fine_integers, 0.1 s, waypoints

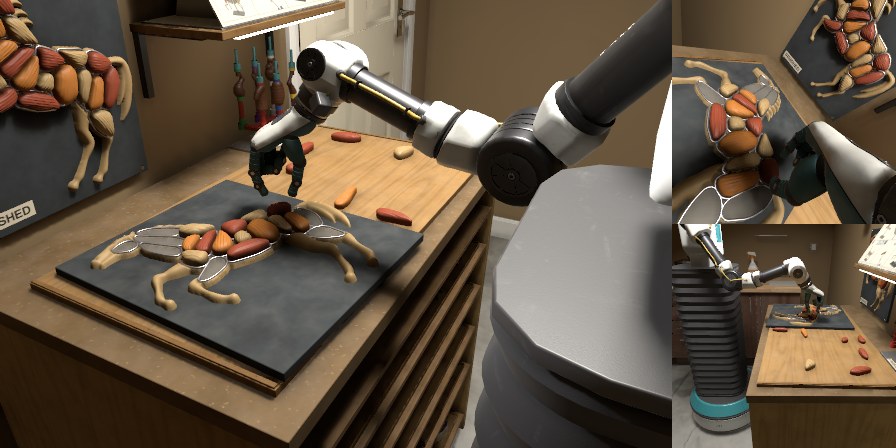R 582 -279 83, 0 0 -100, 92 40 0, 18, tips 15 24 124, 15 70 125, 7 43 72, -9 40 65, -21 39 59. Base. Camera 87 412 471, 43 -77 -47, -88 -48 -1
58235,-27930,8338,17198,26279,-23,1811,1509,2362,12434,1526,7027,12546,676,4319,7162,-945,3983,6453,-2139,3868,5851,0,0,0

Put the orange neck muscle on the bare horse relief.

56075,-33136,8980,19314,24799,-21,1964,1511,2211,12436,1521,7210,12545,654,4320,7410,-944,3976,6601,-2136,3870,5996,43,26,-7
